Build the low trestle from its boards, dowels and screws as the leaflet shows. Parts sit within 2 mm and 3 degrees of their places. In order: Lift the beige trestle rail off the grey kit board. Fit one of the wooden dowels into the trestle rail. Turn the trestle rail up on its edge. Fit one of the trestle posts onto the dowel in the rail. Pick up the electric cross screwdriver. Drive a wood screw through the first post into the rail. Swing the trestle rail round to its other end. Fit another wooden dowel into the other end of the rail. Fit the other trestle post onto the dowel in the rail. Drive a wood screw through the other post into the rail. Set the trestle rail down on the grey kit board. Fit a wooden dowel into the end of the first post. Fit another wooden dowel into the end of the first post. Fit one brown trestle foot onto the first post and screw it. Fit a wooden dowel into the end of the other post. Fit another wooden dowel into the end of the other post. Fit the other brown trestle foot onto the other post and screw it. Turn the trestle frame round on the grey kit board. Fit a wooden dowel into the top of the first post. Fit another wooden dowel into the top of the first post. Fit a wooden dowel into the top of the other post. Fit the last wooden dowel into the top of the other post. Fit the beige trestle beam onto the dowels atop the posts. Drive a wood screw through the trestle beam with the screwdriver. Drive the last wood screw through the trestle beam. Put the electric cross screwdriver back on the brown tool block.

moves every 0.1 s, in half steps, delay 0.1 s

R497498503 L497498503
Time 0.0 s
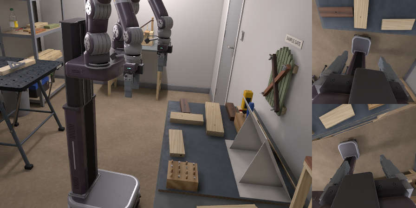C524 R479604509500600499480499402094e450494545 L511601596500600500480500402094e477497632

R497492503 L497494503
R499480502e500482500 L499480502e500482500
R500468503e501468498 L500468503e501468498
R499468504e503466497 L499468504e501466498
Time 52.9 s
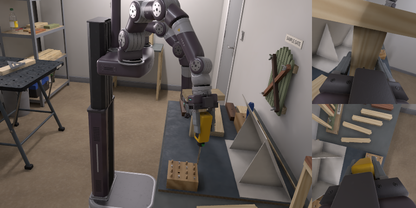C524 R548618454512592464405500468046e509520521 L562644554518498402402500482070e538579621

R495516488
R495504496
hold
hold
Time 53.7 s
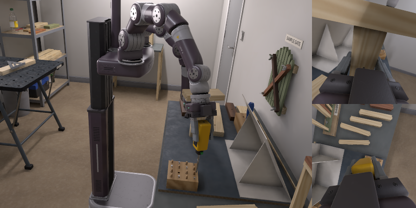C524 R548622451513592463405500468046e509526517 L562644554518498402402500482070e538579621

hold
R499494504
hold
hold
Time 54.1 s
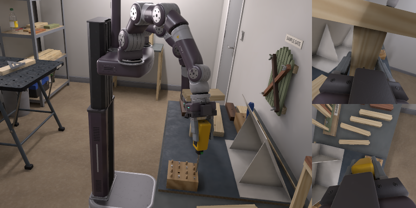C524 R548622451513592463405500468046e509526517 L562644554518498402402500482070e538579621

R499496504
hold
hold
R493510499
R490524496
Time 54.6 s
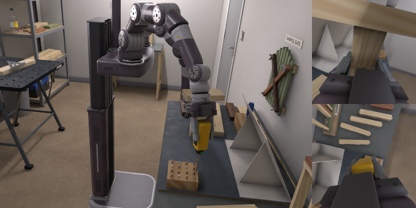C524 R548622451513592463405500468046e509525517 L562644554518498402402500482070e538579621

R491526498
R496514502
R499510504
R499508504
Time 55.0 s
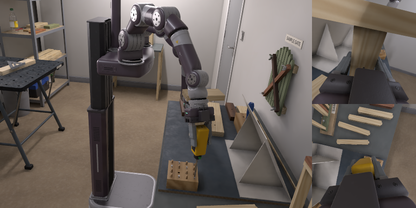C524 R546627450513592463405500469046e509529515 L562644554518498402402500482070e538579621

hold
R497506503
hold
hold
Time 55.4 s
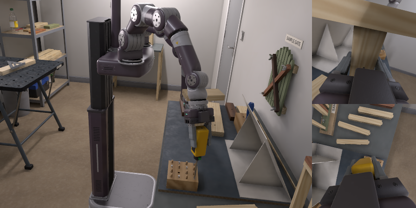C524 R546628450513592463405500468046e509530515 L562644554518498402402500482070e538580621

hold
hold
hold
hold
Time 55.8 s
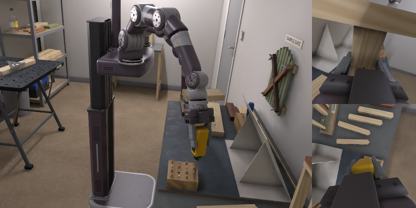C524 R546628450513592463405500468046e509530515 L562644554518498402402500482070e538580621

hold
hold
hold
R497492503
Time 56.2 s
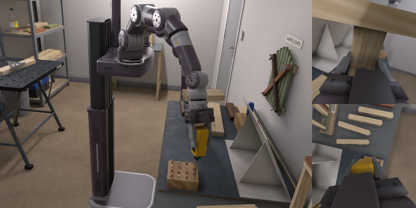C524 R546628450513592463405500468046e509530515 L562644554518498402402500482070e538580621

R499478502
R499458502
R499444504
R501436508
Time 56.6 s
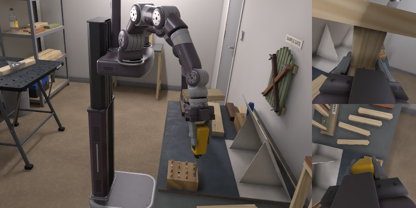C524 R546625450513592463405500468046e509527516 L562644554518498402402500482070e538579621

R502430515500498500500
R505422542500492500500
R509416572500486500500
R512416596500482500500
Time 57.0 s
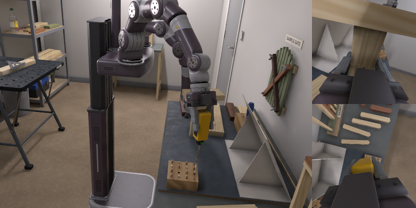C524 R547611454514592463406500466046e506517522 L562644554518498402402500482070e538579621

R512420607502478501500
R513426610502478501500
R513432610502478501500
R513434613503478500500
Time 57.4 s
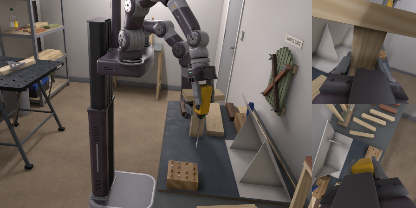C524 R550594475518592465412500453046e501502538 L562644554518497402402500482070e538580621

R513434615503478500500
R514434617502476501500
R514436617502476501500
R514440617500476500500
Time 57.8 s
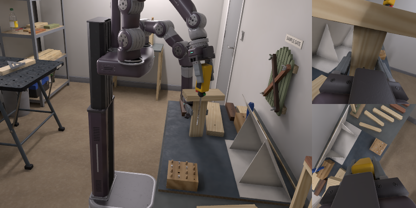C524 R553581498523592468420500440046e492492553 L562644554518497402402500482070e538580621

R514442617501478498500
R516444618503476500500
R516446618503476500500
R516450618500476500500
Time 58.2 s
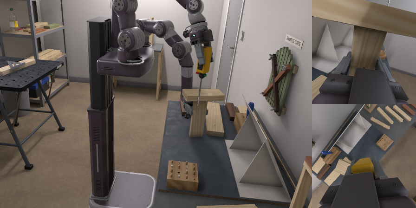C524 R556569523528592473431500427046e482487565 L562644554518497402402500482070e538580621

R516458615500478500500
R512478596503480500500
R509496572503486500500
R506502545503490500500
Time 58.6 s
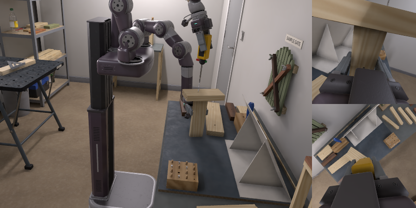C524 R559562545532592477443499418046e476486569 L562644554518497402402500482070e538580621

R502502525
R499500513500498500500
R499498507
hold
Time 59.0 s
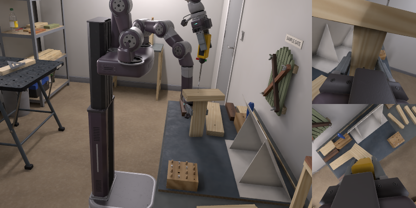C524 R560562551533592479447500415046e476486569 L562644554518497402402500482070e538580621

hold
R502506507e507496501
R505516512
R504518511
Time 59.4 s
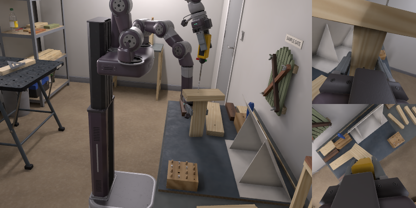C524 R560563552533592479447500415046e477485569 L562644554518497402402500482070e538580621

R500514506
R497510503
R496508502
hold
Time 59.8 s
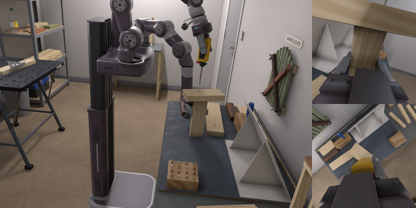C524 R561567553533592479447500415046e479486569 L562644554518497402402500482070e538580621

R497498503
hold
hold
R497508503
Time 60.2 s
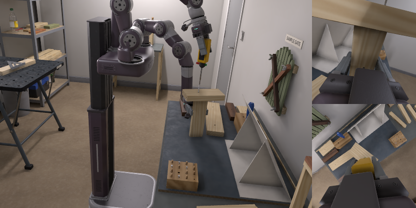C524 R561568553533592479447500415046e479486569 L562644554518497402402500482070e538580621

R497520503
R497526503
R497524503e515496498 Le501498498
R497516503
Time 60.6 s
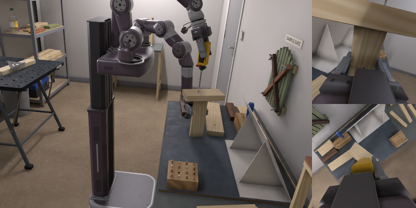C524 R561572553533592479447500415046e481486569 L562644554518497402402500482070e538580621

R497510503
R496510502
R496516502
R497520500
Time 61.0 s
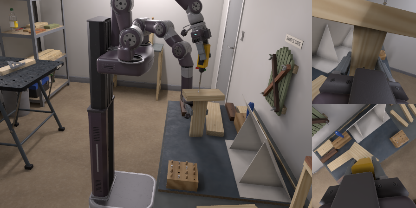C524 R561574553534592479447500415046e482486569 L562644554518497402402500482070e538580621

R496524499
R496524499
hold
R497526497
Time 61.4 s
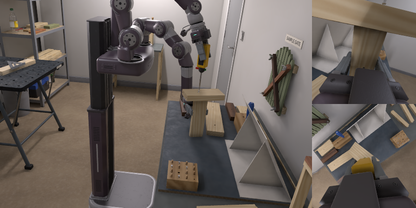C524 R561574553534592479448501415046e482486569 L562644554518497402402500482070e538581621

hold
hold
hold
hold
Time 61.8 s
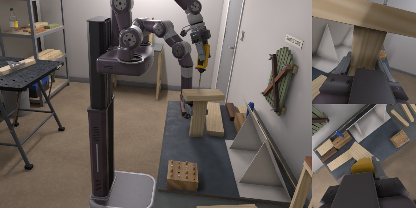C524 R561575553534592480448500415046e482486569 L562644554518497402402500482070e538581621

R498524496
hold
hold
hold
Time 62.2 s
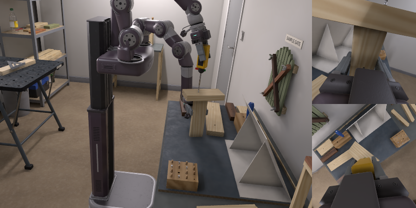C524 R561575553534592480448500415046e483486569 L562644554518497402402500482070e538580621

R498522499
R498522499
hold
R498522496
